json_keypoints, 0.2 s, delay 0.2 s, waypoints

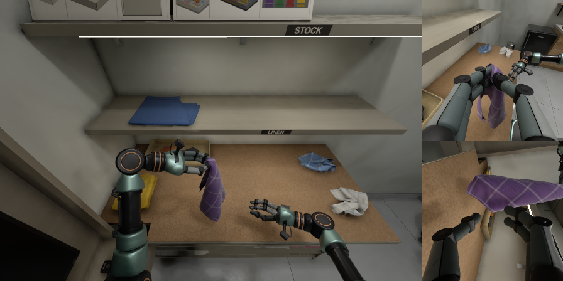R 433 -177 966, 34 93 -18, 6 17 98, 40, tips 0 -29 145, 12 28 146, -12 28 146. L 484 11 1201, 29 -88 -38, -95 -31 0, 0, tips 0 4 146, 12 -3 147, -12 -2 146. Base. Head 0 42. Camera 136 -1 1619, 74 0 -67, 0 -100 0
{"right": {"points": [392.8, -288.3, 987.3, 431.2, -182.2, 936.5, 434.9, -172.3, 995.8], "thumb": [0.0, -29.4, 145.2], "index": [11.5, 27.9, 146.4], "middle": [-11.5, 27.9, 146.4]}, "left": {"points": [449.9, 116.4, 1246.5, 474.8, 7.6, 1201.4, 493.8, 13.8, 1201.4], "thumb": [0.0, 3.8, 145.6], "index": [11.5, -2.9, 147.5], "middle": [-11.5, -2.2, 146.3]}, "base": [0.0, 0.0, 0.000], "head": [0.001, 0.734]}

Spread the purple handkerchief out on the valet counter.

{"right": {"points": [393.0, -288.5, 987.5, 431.2, -182.6, 935.9, 434.8, -172.2, 996.4], "thumb": [0.0, -29.5, 145.2], "index": [11.5, 29.0, 146.4], "middle": [-11.5, 27.8, 146.9]}, "left": {"points": [450.3, 116.8, 1246.0, 474.8, 7.6, 1201.5, 493.8, 13.7, 1201.4], "thumb": [0.0, -22.2, 129.3], "index": [11.5, 19.6, 135.0], "middle": [-11.5, 17.7, 135.2]}, "base": [-0.6, 0.8, 0.000]}
